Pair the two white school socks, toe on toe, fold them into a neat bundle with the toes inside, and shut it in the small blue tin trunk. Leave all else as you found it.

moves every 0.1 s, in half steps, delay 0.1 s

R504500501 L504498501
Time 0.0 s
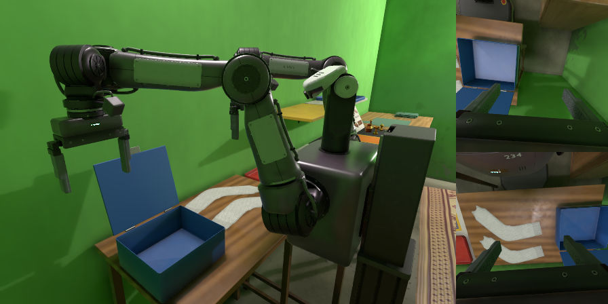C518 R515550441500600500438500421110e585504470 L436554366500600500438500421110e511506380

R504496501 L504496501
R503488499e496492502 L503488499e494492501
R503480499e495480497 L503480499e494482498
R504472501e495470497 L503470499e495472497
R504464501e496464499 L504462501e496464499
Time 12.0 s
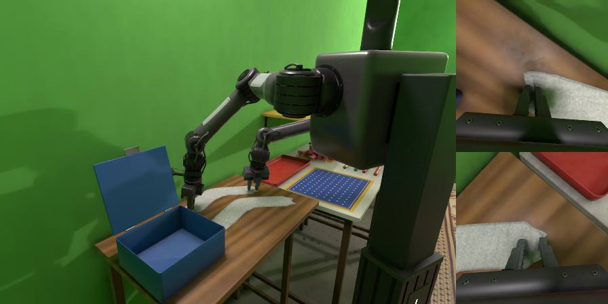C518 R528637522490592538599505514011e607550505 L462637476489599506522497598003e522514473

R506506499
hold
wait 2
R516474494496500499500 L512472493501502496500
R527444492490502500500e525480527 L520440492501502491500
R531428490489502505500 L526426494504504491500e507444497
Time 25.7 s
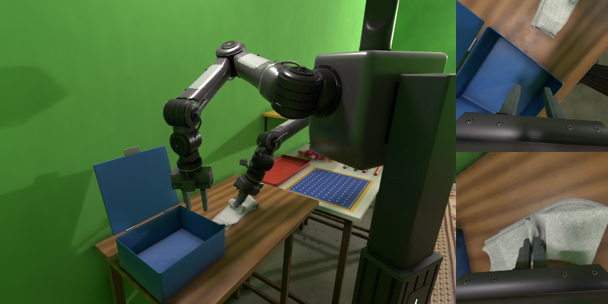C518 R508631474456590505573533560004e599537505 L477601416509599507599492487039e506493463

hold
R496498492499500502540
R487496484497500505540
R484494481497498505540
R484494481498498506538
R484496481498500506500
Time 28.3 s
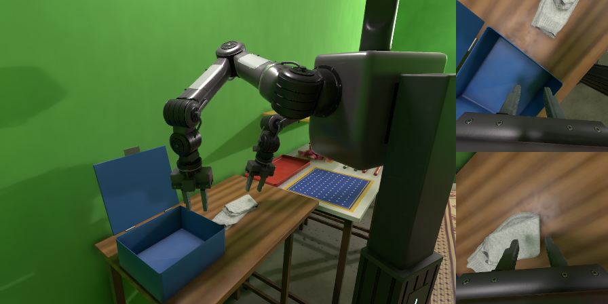C518 R526623491475596508590520539046e608531514 L477601416509599507599492487039e506493463

R497526501500504500500
R492548497500508500500
R493550495
R497540498
R503530499
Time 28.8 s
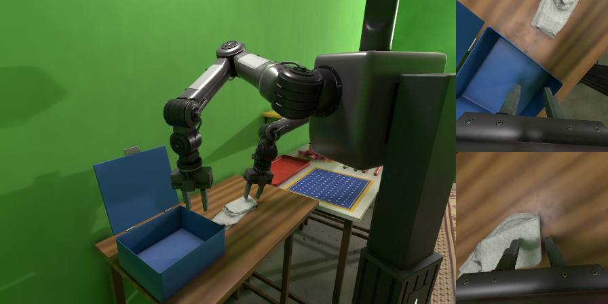C518 R525632490475596509591520535046e606536511 L477601416509599507599492487039e506493463

R504520498
R503510499
hold
hold
R495502497499500502460
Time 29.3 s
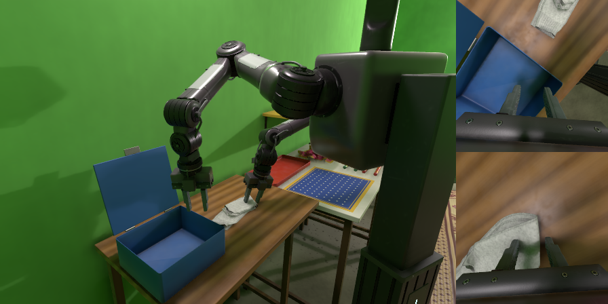C518 R525636490475596509591520535046e605539510 L478601416509599507599492487039e506493463

R487504494499500502460
R480504491501500503460
R474504489
hold
R496502499499500502490
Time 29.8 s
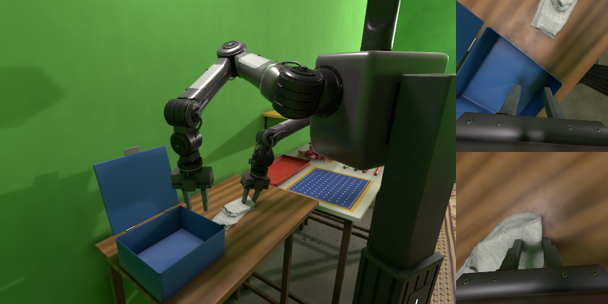C518 R521636489475596510591520535022e602539507 L478601416509599507599492487039e506493463

R500502500499500502490
R503500499499500502490
R504500498500500500490
R504500498500500500490
R504500501500500500491
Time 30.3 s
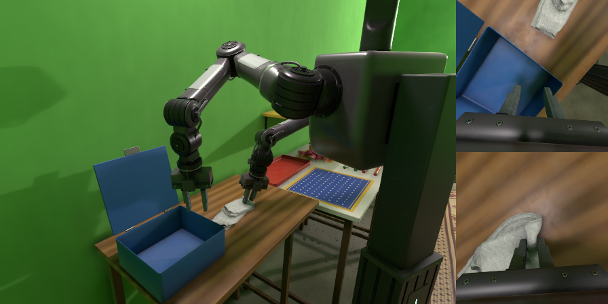C518 R520636489474596509591521535018e602539507 L478601416509599507599492487039e506493463

R504500501500500500491
R506500499501500498491
R507502500501500498495
hold
hold
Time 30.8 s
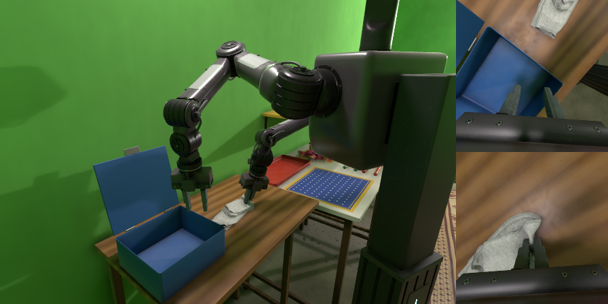C518 R520636489474596509591521535007e602539507 L478601416509599507599492487039e506493463

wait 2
R498468492500492500500e495480504
R492436483500484500500e492460509
R484424474499478502500
R479428466499472502500
R473440462498468503500
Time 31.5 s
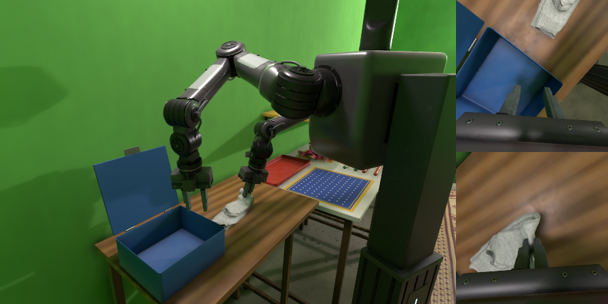C518 R517624485472596505586522546007e601531509 L477601416509599507599492487039e506493463

R469452460497466505500
R471468461497466508500
R469480460499466509500
R469492460499466509500
R471502458499466509500
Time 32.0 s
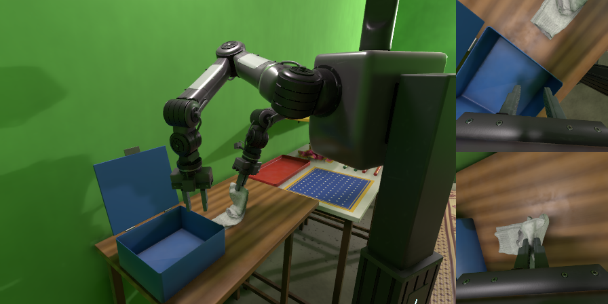C518 R508614474467594493565528571007e596527506 L478601416509599507599492487039e506493463

R471516458498464511500
R471528458499466512500
R469534460501468513500
R471538458501468513500
R474542463501470513500
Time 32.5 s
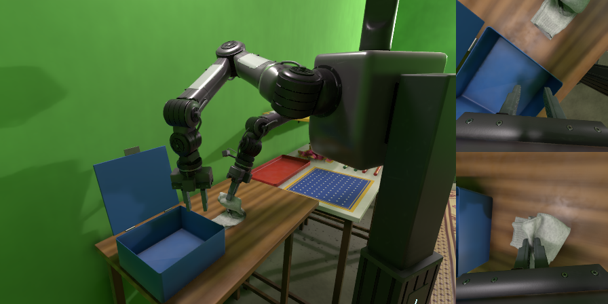C518 R499621462462591481536533587007e590531500 L477601416509599507599492487039e506493463

R478540468499474512500
R488522482500484507500
R499506494
hold
hold
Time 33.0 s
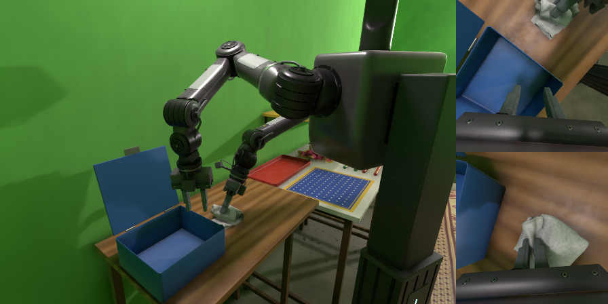C518 R495628457460588475520535592007e588535496 L477601416509599507599492487039e506493463

hold
hold
hold
R503496499
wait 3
R501498491494500501523 L503498499501500503540
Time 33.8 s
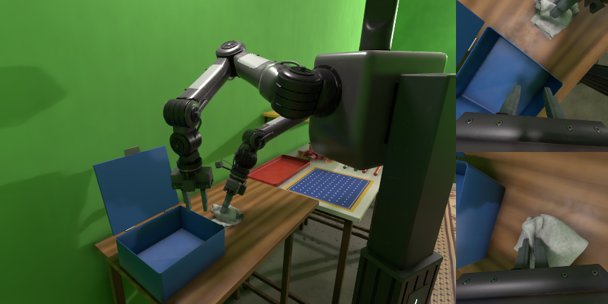C518 R495628457460588475520535592007e588534496 L478601416509599507599492487039e506493463

R500496483489498502500 L503498499501498503540
R499496480488496504500 L503498499500498500540
R500496478488498504500 L503498499500498500540
R500496476485498504500 L504498498500498500540
R499494473485496504500 L506498499500500500540
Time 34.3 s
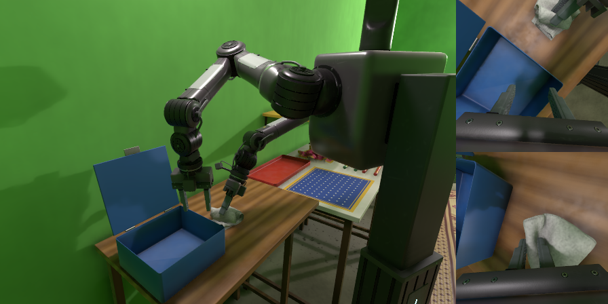C518 R494627452459585466518544588030e589537496 L478601416508599508599493489072e506493463

R502490470483496503500 L503498499500500500531
R504482466483498503500 L503498499
R513468475488498504500
R523452487 L504498501502500501500
R537446503500500500500 L512496511504504501500
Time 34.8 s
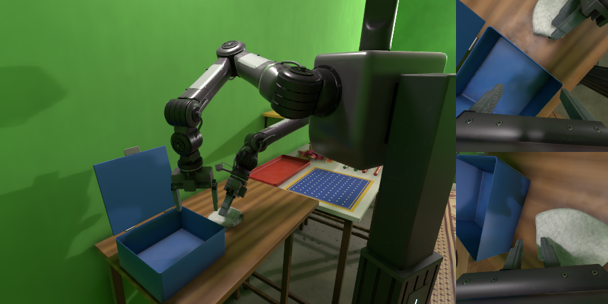C518 R496622445458578454515556582030e593538500 L478601416508599508599493489110e506493463

R544448513504500498500 L524494526506508499500
R558458525509502494500 L541494550512516496500
R567470534514504490500e533458537 L555492569519524494500
R571480539515504489500e532460531 L561494578521526495500e533466501
R571488541517504490500e534464528 L562498583521526495500e532458495
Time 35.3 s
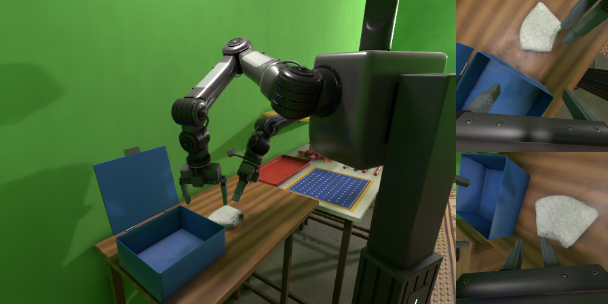C518 R510611452461583461519548585030e602528511 L487599429513598517596492474110e514488465

R579492547520506489500 L553508585519524496500e532478503
R588492553522506486500 L543522583517520500500e534502514
R590492557522506486500 L532534580513514502500e532516517
R591492558523506487500 L522544574509510504500
R592492556523506487500 L511550566505506506500
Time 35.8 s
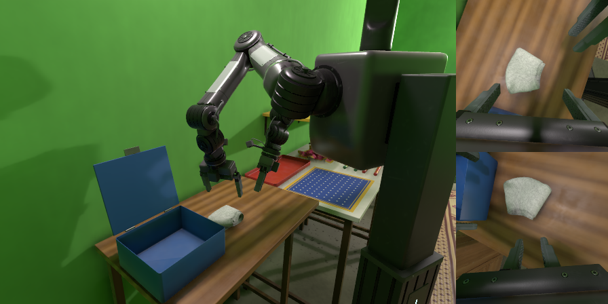C518 R532609466469593481528529592030e614518518 L498606452518594529589496455110e523488468

R584492550521506488500 L506550555503502507500
R552494531513504492500 L505532532504500505500
R520498509 L503510509
R504500498501500498500
R499500497 L499498497500500500500
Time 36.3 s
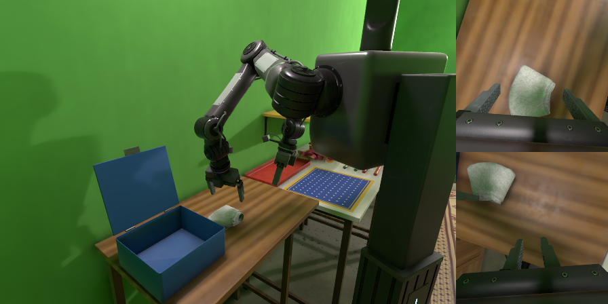C518 R546607476475597494533515593030e620514520 L499614462515594531589501454110e526493471

L499502497
L493528485
L488558475498500499500
L492568480
L497562491
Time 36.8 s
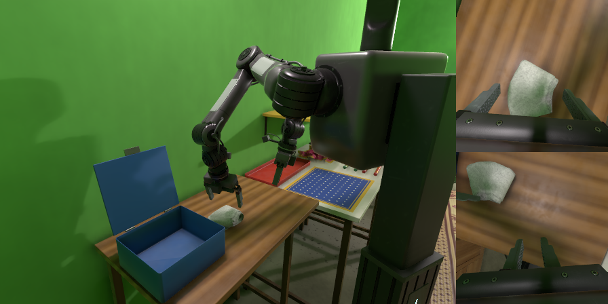C518 R546607476475597494533515593030e619514520 L497623459516594530589500454110e519502471

L499550494
R504498498 L502540497
L503530499e507536505
L503524499e513534506
L503514499e507520505
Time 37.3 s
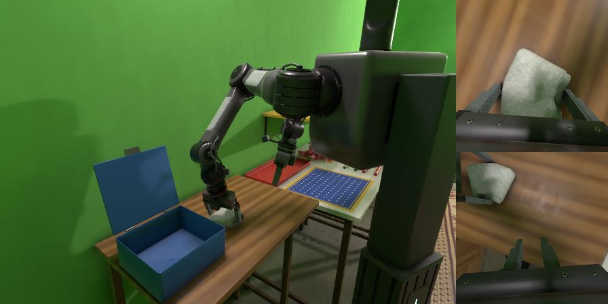C518 R546607475475597494533515593030e619513520 L497635458516594530589500454110e518513472

hold
hold
hold
hold
L503500499500500500490
L503500499500500500490
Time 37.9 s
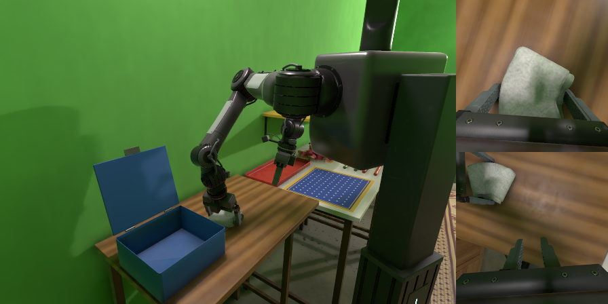C518 R546607475475597494533515593030e619514520 L497637459516594530589500454110e518514472

L502500497500500500490
hold
hold
L503498499500500500490
L503498499500500500490
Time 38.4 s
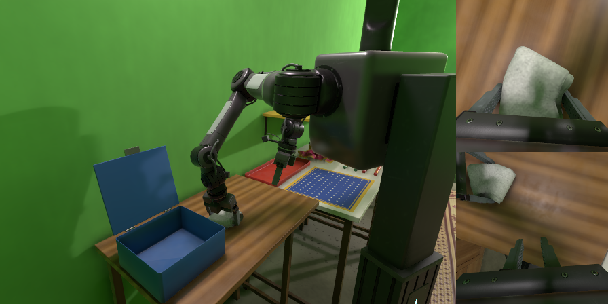C518 R546607475475597494533515593030e619514520 L497637458516594530588500453091e518514472

L503498499500500500490
L501498498500500500490
L501498498500500500490
L501500498500500500490
L503500499500500500490
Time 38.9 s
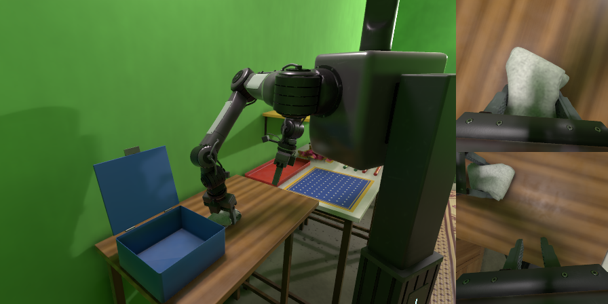C518 R546607475475597494533515593030e619514520 L497637458516594530588500453070e518514472

L503498499500500500490
L503498499500500500490
L503500499500500500490
L503498499500500500490
L503498499500500500490
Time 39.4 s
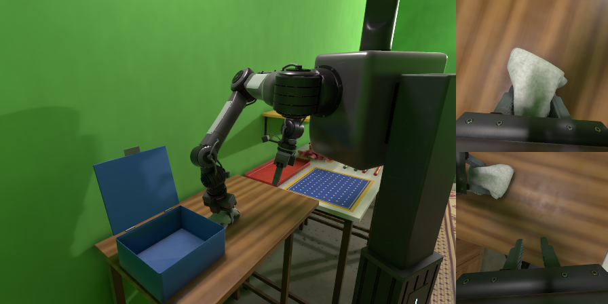C518 R546607475475597494533515593030e619514520 L497637458516594530589500453041e518514472

L502492497500498500490
L504466491500496500490
L506438485502492501490
L505428479501490503490
L505426479500488500497
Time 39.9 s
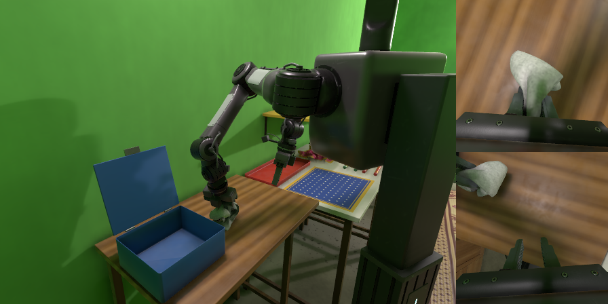C518 R546607475475597494533515593030e619514520 L498626456514594531591500458022e520506472

L500426478500488500500
L497428476502488501500
L493428471502486501500e501446488
L487428467502484501500e492446483
L473432457502482504500e479452478
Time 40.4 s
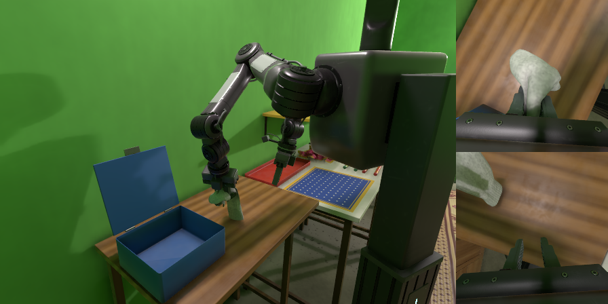C518 R546607476475597494533515593030e619514520 L496606448508594533596502471021e521491469

L459444447502480504500e453448466
L444466440503478502500e422460451
L436488434503478502500e411488449
L433502432503480502500e411504449
L436506434502482501500e416498435
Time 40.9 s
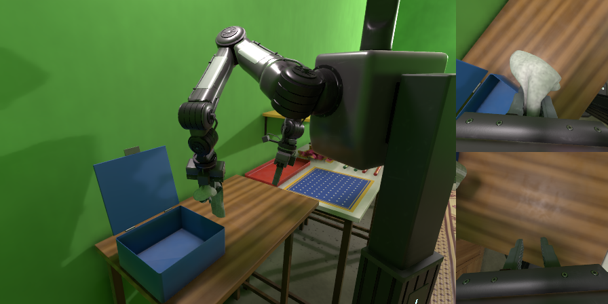C518 R546607475475597494533515593030e619514520 L482598434500593537599505488021e506484459

L442508436501484498500e426498435
L446508437501484498500e437510443
L449510436501484498500e444520447
L450510439501486496500e449508436
L447512439501486496500e453502427
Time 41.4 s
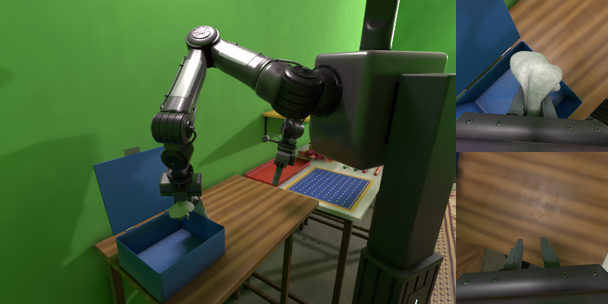C518 R546607475475597494533515593030e619513520 L465602414496593538600502505021e483486438

L454512444501486496500e463506438
L475506466
hold
hold
hold
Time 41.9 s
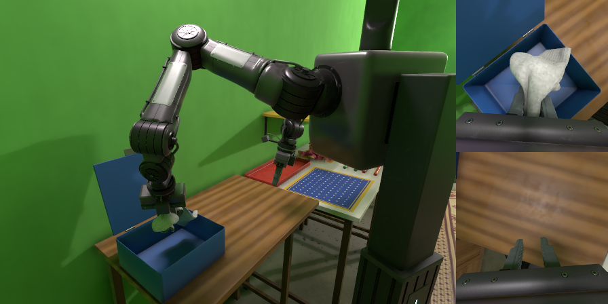C518 R546607475475597494533515593030e620514520 L458603407496593538599500511021e478487429

hold
hold
hold
hold
hold
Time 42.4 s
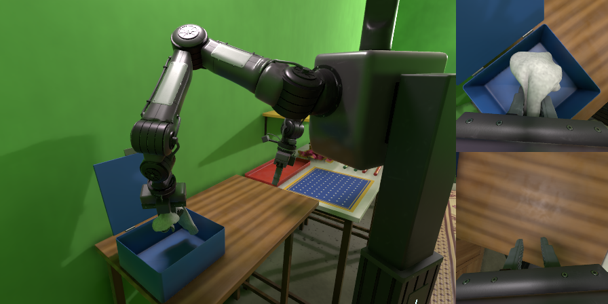C518 R546607475475597494533515593030e619514520 L458603407496593538599500511021e478487429

hold
hold
hold
hold
hold
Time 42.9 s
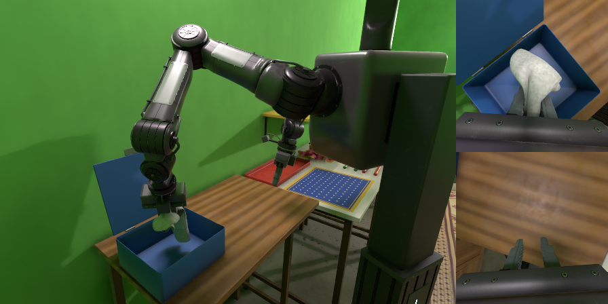C518 R546607475475597494533515593030e619514520 L458603407496593538599500511021e478487429

hold
hold
hold
hold
hold
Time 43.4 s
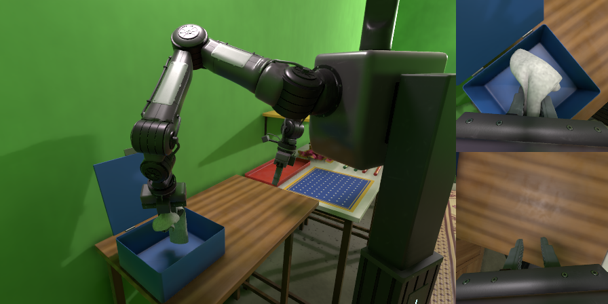C518 R546607475475597494533515593030e619514520 L458603407496593538599500511021e478487429

hold
hold
hold
hold
hold
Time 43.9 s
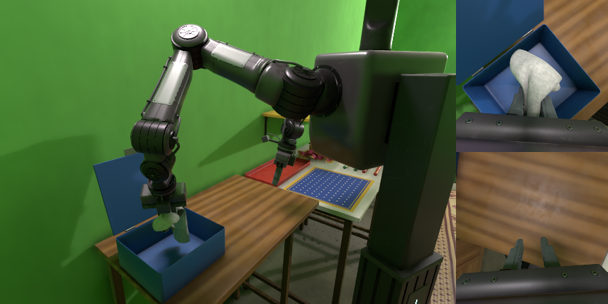C518 R546607475475597494533515593030e619514520 L458603407496593538599500511021e478487429

hold
hold
hold
hold
hold
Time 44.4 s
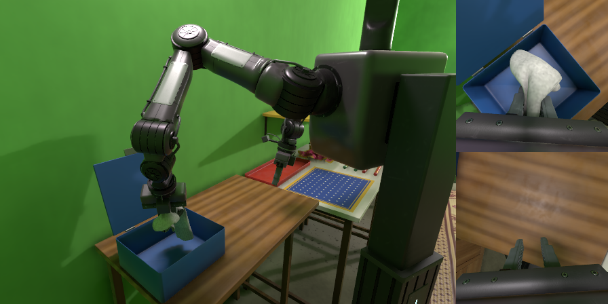C518 R546607475475597494533515593030e619514520 L458603407496593538599500511021e478487429

hold
hold
hold
hold
hold
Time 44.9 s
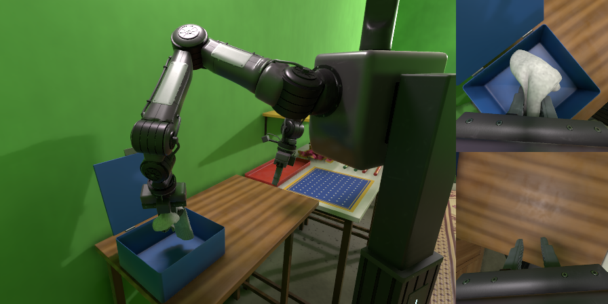C518 R546607475475597494533515593030e619514520 L458603407496593538599500511021e478487429

hold
hold
hold
hold
hold
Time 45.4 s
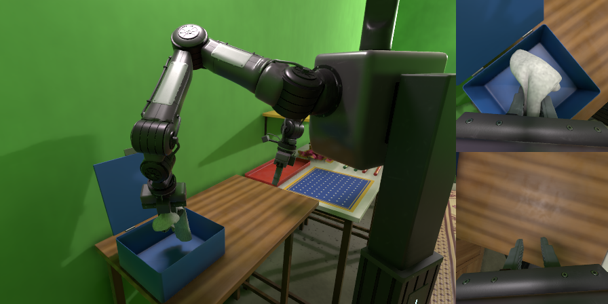C518 R546607475475597494533515593030e619514520 L458603407496593538599500511021e478487429

hold
hold
hold
hold
hold
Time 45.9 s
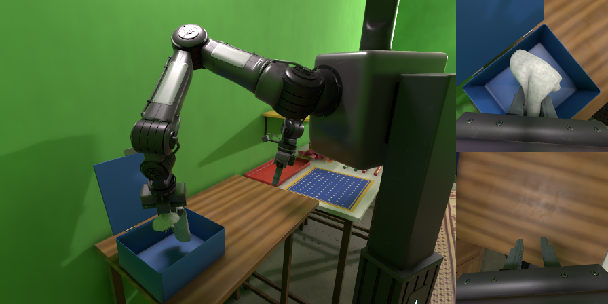C518 R546607475475597494533515593030e619514520 L458603407496593538599500511021e478487429

hold
hold
L487500477499510502500
L474502453497520501500
L470506445496524499500e478510454
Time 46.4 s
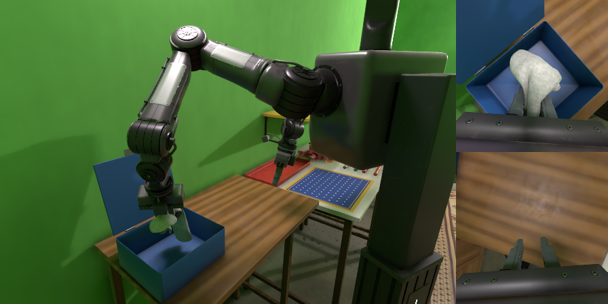C518 R546607476475597494533515593030e619514520 L455604402499593537600500504021e475489426

L472510452496524499500e482502452
L488518472497520501500
L502526494499514502500
L511528512499508502500
L516528526
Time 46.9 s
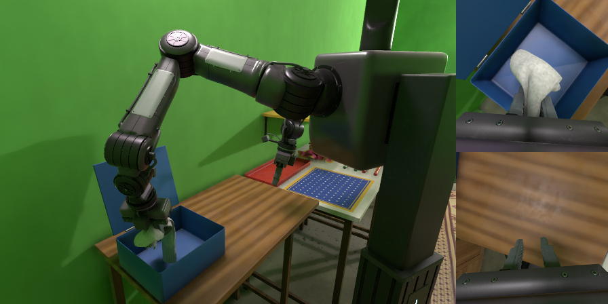C518 R546607475475597494533515593030e620514520 L452609396504594535599500488021e472491419

L520524531
L520522531
L520522531
L520522531
L520522531
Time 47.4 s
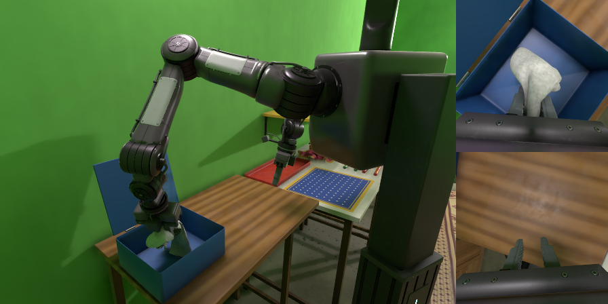C518 R546607475475597494533515593030e620514520 L457617406504594534599500487021e473494424

L519522532
L518524530
L518526527e503520521
L515528525
L514530522
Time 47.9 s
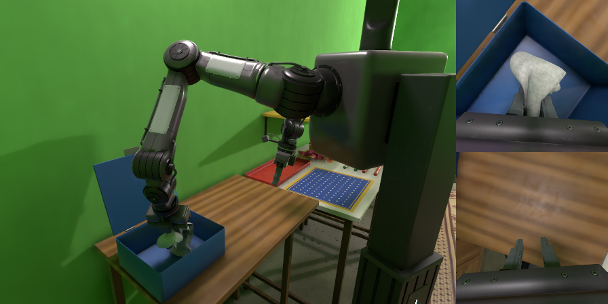C518 R546607475475597494533515593030e619513520 L461625414504594534599500487021e473498428

L512530518
L509530516
L507530512
L508528510
L505516506
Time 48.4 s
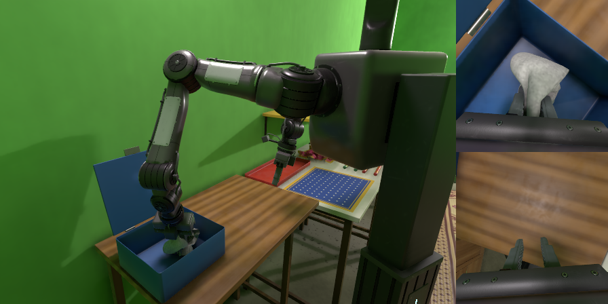C518 R546607475475597494533515593030e619513520 L463634418504594534599500487021e472504428

hold
hold
L503498499500502500500
hold
L501498498
hold
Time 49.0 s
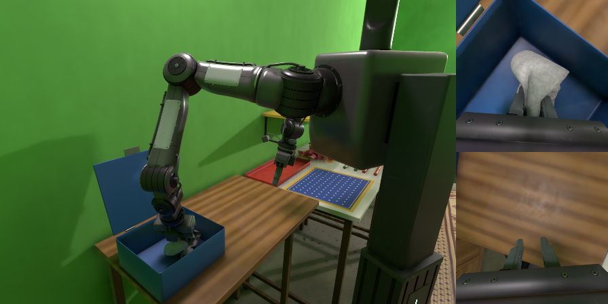C518 R546607475475597494533515593030e619513520 L463635419505594534599500486021e472504428

hold
hold
L503490499500500500540
L503482499499500502540
L506478499499502502540
L506476499500502500540
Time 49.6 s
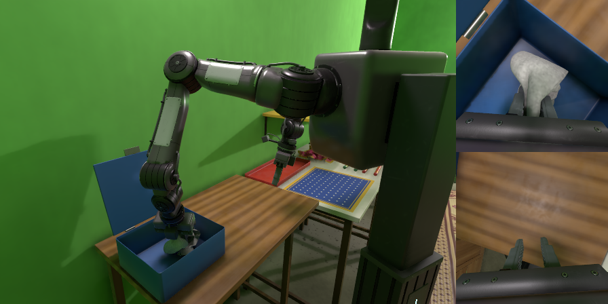C518 R546607475475597494533515593030e619513520 L463632419504594534599500486021e473503429

L503470499500500500540
L503462499500500500540
L501448498500496500540
L498434499498490499540
L495422497497482501540e529436510
